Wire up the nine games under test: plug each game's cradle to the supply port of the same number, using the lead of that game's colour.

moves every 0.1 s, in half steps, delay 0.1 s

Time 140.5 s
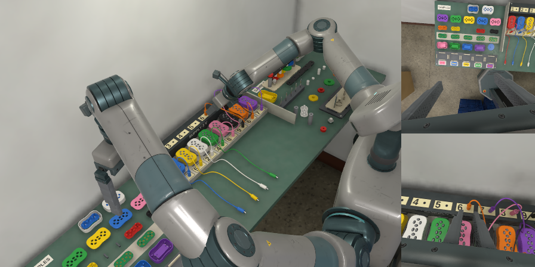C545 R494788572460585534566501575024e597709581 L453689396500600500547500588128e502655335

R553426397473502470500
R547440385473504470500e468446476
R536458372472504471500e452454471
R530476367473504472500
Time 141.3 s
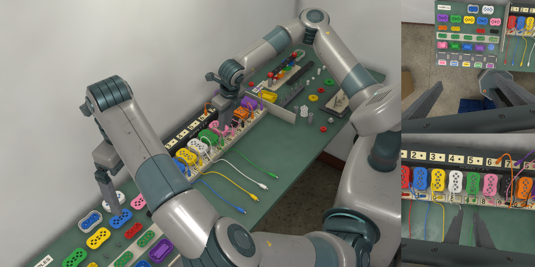C545 R505777532491599506569502572024e584697573 L453689396500600500547500588128e502655335

R525552374473502472500e427532470
R530560380473504472500e432544474
R537570388473502472500e440558480
R541576396473502472500e446566482
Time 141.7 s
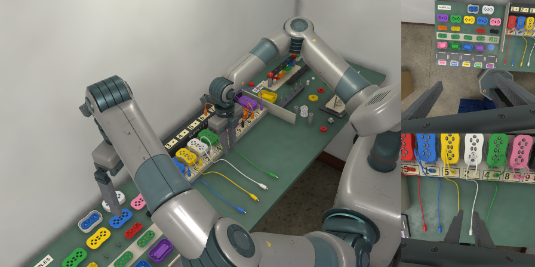C545 R509787510508599490571501571024e571702568 L453689396500600500547500588128e502655335

R546578412472502474500e460576490
R545574426472504474500e471580496
R543562447473504472500e480576497
R535548464475504474500
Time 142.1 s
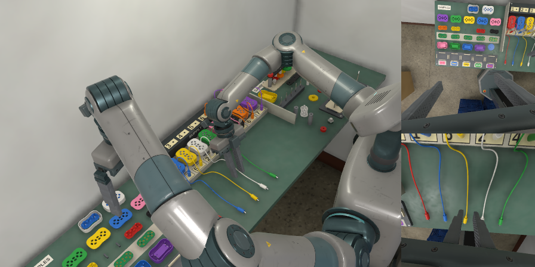C545 R518802494527592472572500569024e563717565 L453689396500600500547500588128e502655334

R523528480482502481500
hold
R504502498
hold
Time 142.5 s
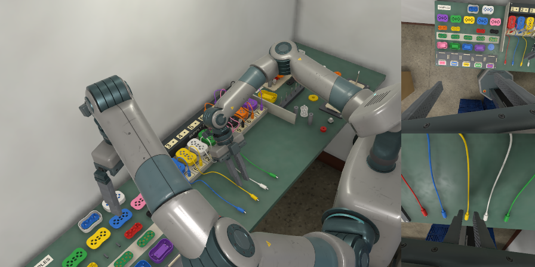C545 R520806491534587465573499569024e562723565 L453689396500600500547500588128e502656335

hold
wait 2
R503500502
hold
R503500502
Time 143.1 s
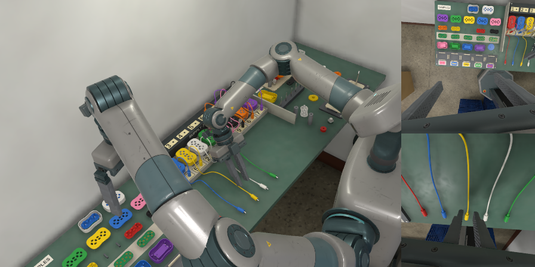C545 R520806491534587465573500569024e562723566 L453689396500600500547500588128e502656335

hold
hold
R520508480487500490500
R540516460477502480500
R550528450469502472500
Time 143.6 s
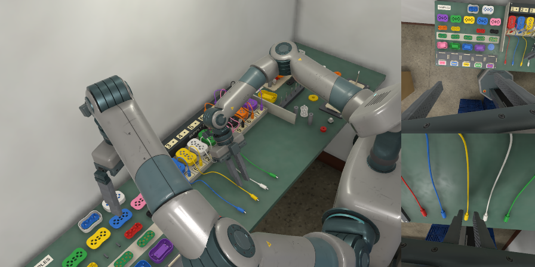C545 R522807490536585462573500569024e562727566 L453689396500600500547500588128e502656335

R545532454469502472500
R534534465477502480500
R522530477e496534495
R514520488e496518495
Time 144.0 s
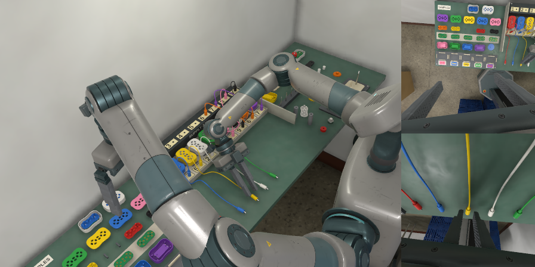C545 R529813482547571448574500568024e562738565 L453689396500600500547500588128e502656335

R508512496e496510495
R503506500e497504498
Re497502498
hold
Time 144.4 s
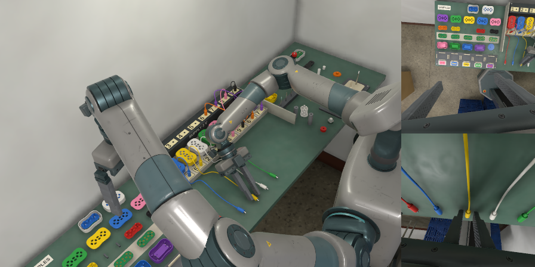C545 R530815481548571448574500568024e562739565 L453689396500600500547500588128e502655334

R502502501500500500476
hold
hold
hold
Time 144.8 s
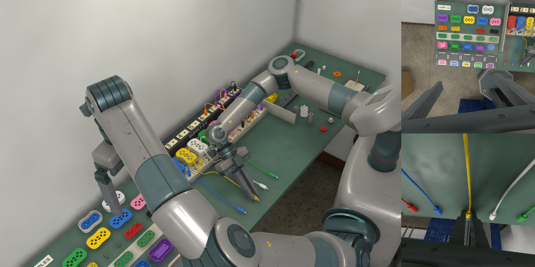C545 R530815481548570448574500568011e562739565 L453689396500600500547500588128e502655335

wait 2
R498486503510500510500
R493466510519498522500
R486442522526498529500
R481426536528498529500
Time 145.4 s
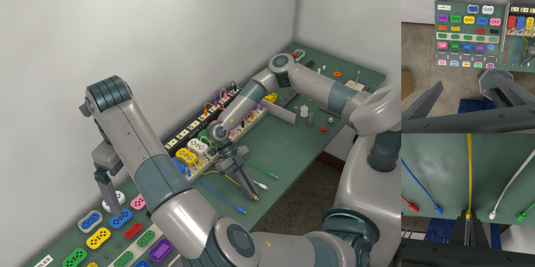C545 R529812482543577453573501568011e563731566 L453689396500600500547500588128e502655335

R469416554527498528500e520404510
R461412571527496528500e526404509
R456414585527496528500e531410508
R453420592527498528500e534420508
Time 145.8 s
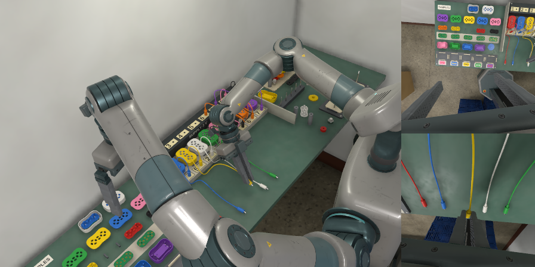C545 R524799490530589466572502569011e566718568 L453689396500600500547500588128e502655335

R451428598528498529500
R447434600528498529500
R446442602528498529500
R443448605528498529500
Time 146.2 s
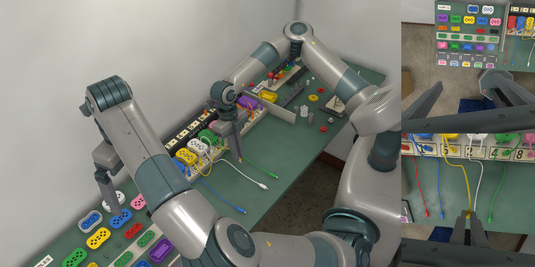C545 R514785509513598483570503571011e574703570 L453689396500600500547500588128e502655335

R441454608528498529500e529464504
R438458609528498529500
R435464609528498529500
R435470609528498529500
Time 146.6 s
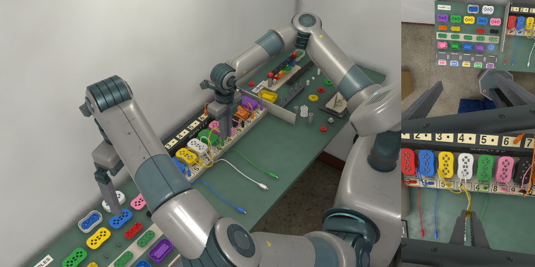C545 R503777528496600500569503572011e580698571 L453689396500600500547500588128e502655335

R433480609528498529500
R431486608528498529500e511500506
R428498609528496529500e504510505
R427510603528496529500e501516506
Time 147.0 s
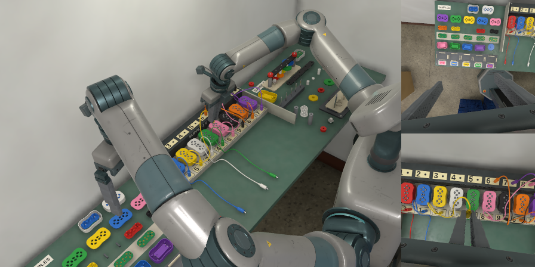C545 R492774545481597514568503573011e582698572 L453689396500600500547500588128e502655335

R431534595528498529500
R436556582529498532500
R454576558529498532500
R473582532527496530500
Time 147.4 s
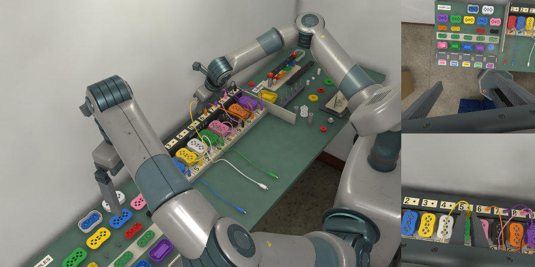C545 R478780565463587532566501575011e581705574 L453689396500600500547500588128e502655335

R490572510528496529500
R498554499527496528500
R501530496517498520500
hold
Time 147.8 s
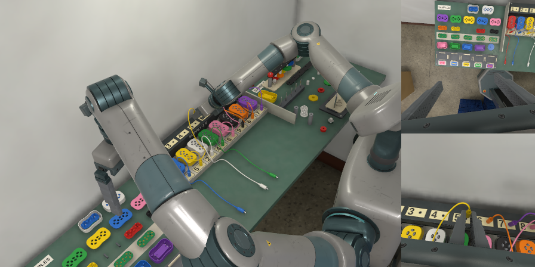C545 R476792567448573544565500576011e581714576 L453689396500600500547500588128e502655335

hold
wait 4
R501496498
hold
hold
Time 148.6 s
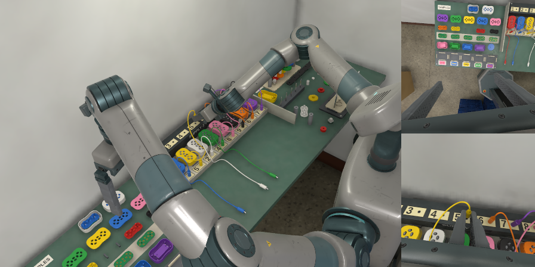C545 R476793567446571545564500577011e581715576 L453689396500600500547500588128e502655335

hold
R501506498
R500514500
R500518500
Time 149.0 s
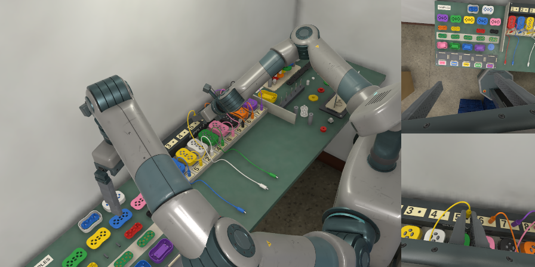C545 R476794567446571545564500577011e581715576 L453689396500600500547500588128e502655335

R500518500
R503520500
R503524500
R501530498500500500500
